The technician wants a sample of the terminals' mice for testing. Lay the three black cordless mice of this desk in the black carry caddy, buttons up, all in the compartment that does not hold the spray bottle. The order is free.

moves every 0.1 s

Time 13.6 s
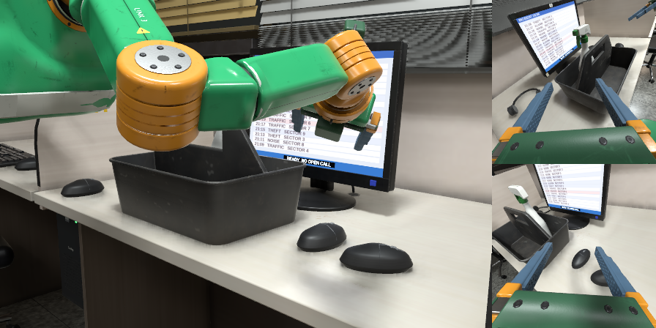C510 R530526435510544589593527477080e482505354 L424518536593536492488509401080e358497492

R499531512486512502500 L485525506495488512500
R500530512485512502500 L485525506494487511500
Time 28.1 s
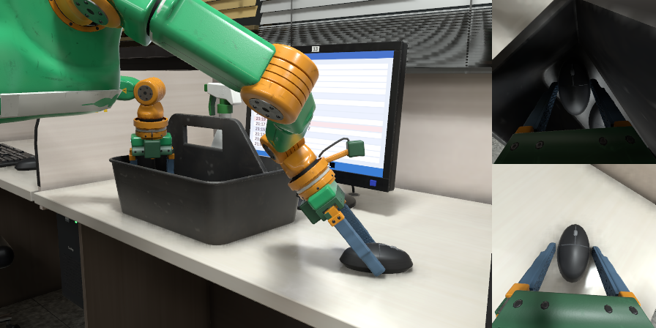C510 R551573435563577488482500402068e509504396 L450570512497599510598500521060e401503509

L499510500
R499499500500500500494
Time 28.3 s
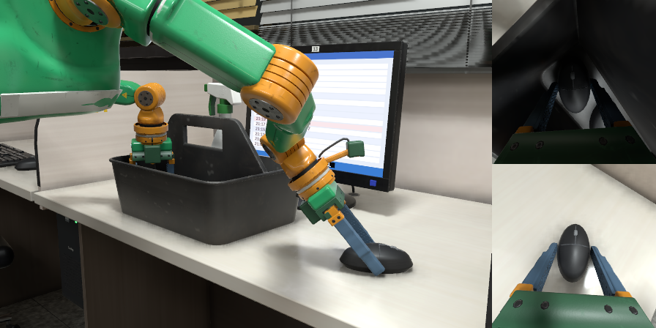C510 R551573435563577488481500402062e509504396 L450573512497599510598500521060e401503509

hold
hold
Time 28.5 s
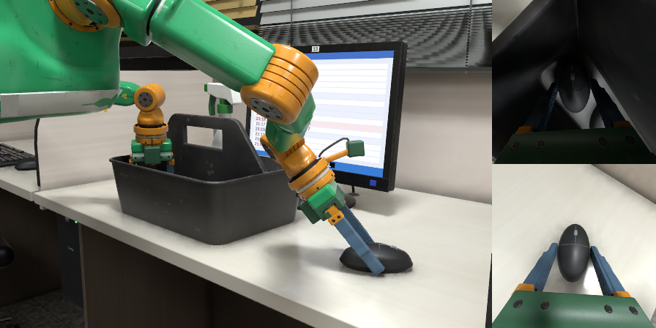C510 R551573435563577488482500402060e509504396 L450573512498599510598500521060e401504509

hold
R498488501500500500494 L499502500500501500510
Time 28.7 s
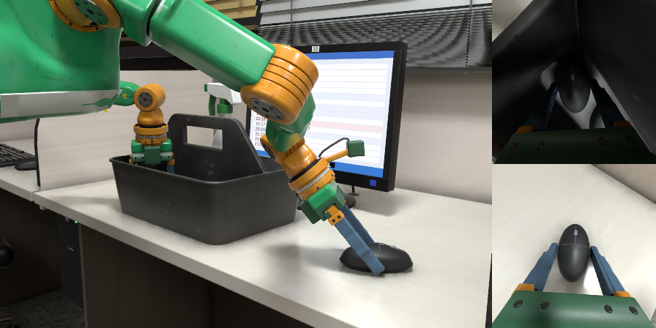C510 R551573435563577488482500402060e509504396 L450573512498599511598500521060e401504509

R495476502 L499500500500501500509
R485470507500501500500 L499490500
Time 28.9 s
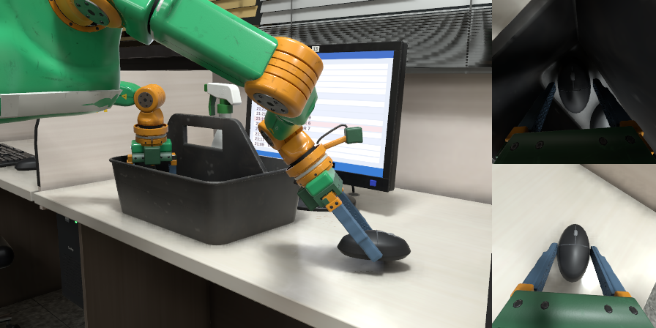C510 R549566436563577489482501402061e510502394 L450573512497599510598500521069e401504509

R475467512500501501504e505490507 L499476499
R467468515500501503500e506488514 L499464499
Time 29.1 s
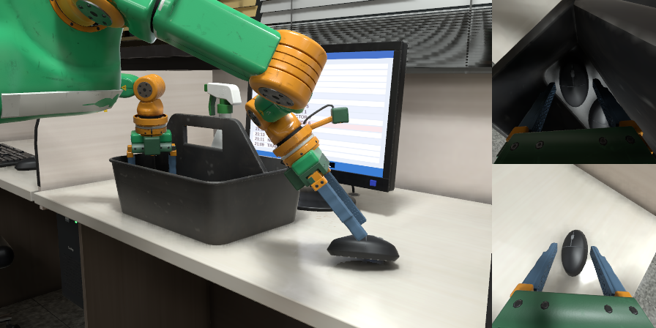C510 R545561438562578489481501402062e511500395 L450569512498599511598500521069e401502510

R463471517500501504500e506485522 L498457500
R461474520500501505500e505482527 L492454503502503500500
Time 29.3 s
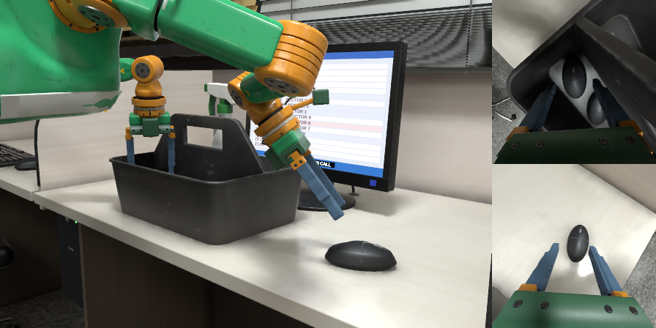C510 R537554442560579489481501402056e513497399 L450559512498599511598500521069e400498512

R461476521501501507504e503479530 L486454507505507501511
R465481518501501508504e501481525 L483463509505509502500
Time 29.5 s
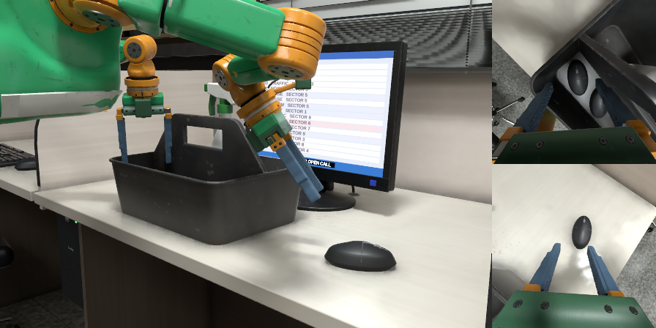C510 R529549447556582490480501402050e513493405 L447549514499599515599499516080e397494513

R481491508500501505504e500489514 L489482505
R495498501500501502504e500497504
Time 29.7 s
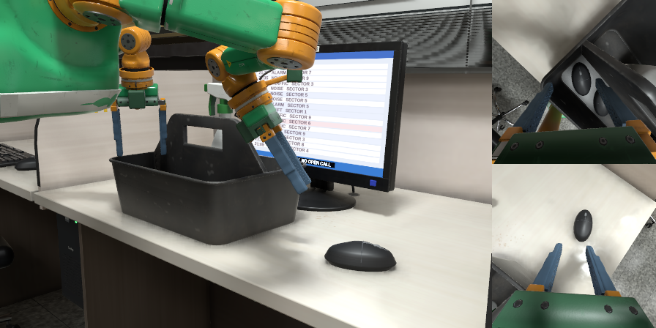C510 R524547449553584489479500402043e513490409 L444545515499599517599499511080e395491514

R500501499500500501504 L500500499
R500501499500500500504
